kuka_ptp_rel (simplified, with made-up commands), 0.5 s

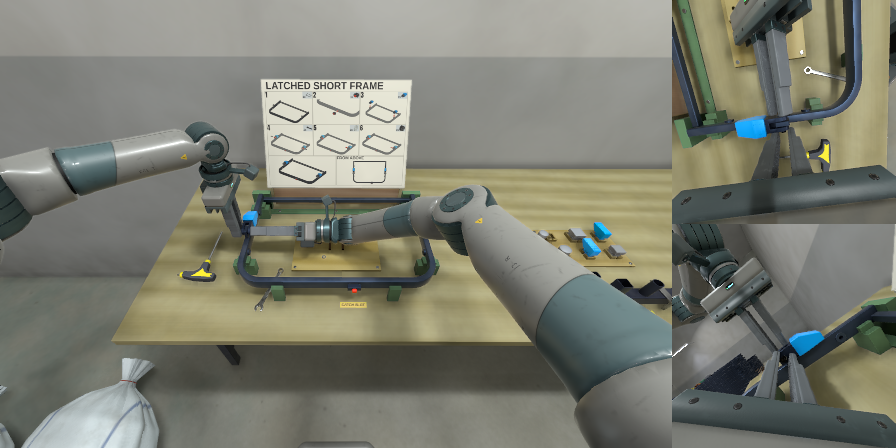R joints 75 3 -128 56 -128 -52 79, 661 219 82, 0 100 0, 71 0 -71, 17. L joints 85 41 -94 90 -94 83 -41, 660 270 89, -1 0 -100, -100 0 1, 16. Torso joints 716. Base. Head 0 45. Camera 138 2 638, 70 0 -71, 0 -100 0

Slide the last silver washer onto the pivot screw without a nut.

R: PTP_REL {A1 -0.49, A2 0.52, A3 1.80, A4 0.15, A5 -2.21, A6 0.98, A7 -11.55}
L: PTP_REL {A1 1.07, A2 0.76, A3 0.44, A4 0.39, A5 0.79, A6 1.13, A7 -0.49}
L: GRIP(15.7)
